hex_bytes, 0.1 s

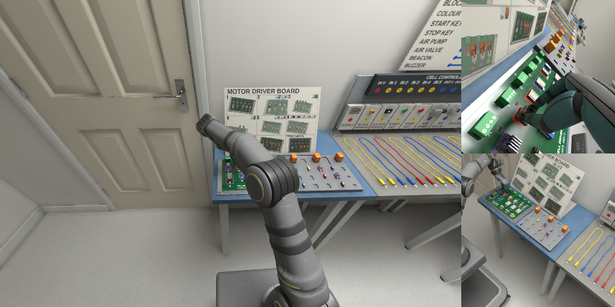R 33 501 500, 2 100 -1, 100 -2 -1, 1, tips 13 31 104, 13 50 105, 6 38 52. Base. Camera 549, 0 67 74, 100 0 0

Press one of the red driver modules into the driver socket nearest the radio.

800800800800800800FFF800800800800800800800800800800800800
